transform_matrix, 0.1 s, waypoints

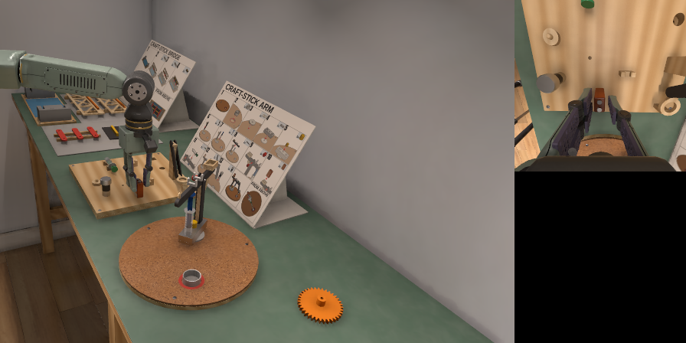R 660 91 45, 0 0 -100, 96 -27 0, 27. Base. Camera 82 -665 560, 74 51 -44, 61 -78 13
matrix: 0.274 0.962 0.001 0.660 0.962 -0.274 -0.004 0.091 -0.003 0.002 -1.000 0.045; gripper: 0.027
base: 0.000 0.000 0.000

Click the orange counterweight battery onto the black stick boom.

matrix: 0.271 0.963 0.002 0.660 0.963 -0.271 -0.004 0.091 -0.003 0.002 -1.000 0.041; gripper: 0.009
base: -0.001 0.000 0.000
